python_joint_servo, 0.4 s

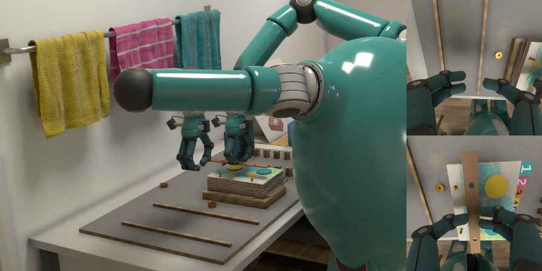R joints 129 13 -117 91 -52 47 -30, 363 100 115, 0 1 -100, 35 -94 -1, 15, tips 0 -18 130, 12 14 131, -12 14 131. L joints 70 87 -62 135 -87 83 -5, 315 277 156, -1 0 -100, 35 -94 0, 27, tips 0 23 130, 12 -21 131, -12 -21 131. Torso joints 484. Base. Camera -927 1153 655, 78 -57 -26, -60 -80 -7
right.servo_j([2.244, 0.218, -2.038, 1.586, -0.912, 0.824, -0.524])
right.gripper.move(0.015)
right.move_thumb(0.000, -0.018, 0.130)
right.move_index(0.012, 0.014, 0.131)
right.move_middle(-0.012, 0.014, 0.131)
left.servo_j([1.230, 1.526, -1.082, 2.350, -1.515, 1.446, -0.096])
left.gripper.move(0.027)
left.move_thumb(0.000, 0.023, 0.130)
left.move_index(0.012, -0.021, 0.131)
left.move_middle(-0.012, -0.021, 0.131)
torso.move(0.484)
base.move(0.000, 0.000, 0.000)

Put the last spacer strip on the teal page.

right.servo_j([2.243, 0.188, -2.030, 1.571, -0.912, 0.819, -0.505])
right.gripper.move(0.000)
right.move_thumb(0.000, -0.012, 0.127)
right.move_index(0.012, 0.009, 0.128)
right.move_middle(-0.012, 0.009, 0.128)
left.servo_j([1.229, 1.526, -1.082, 2.350, -1.515, 1.445, -0.096])
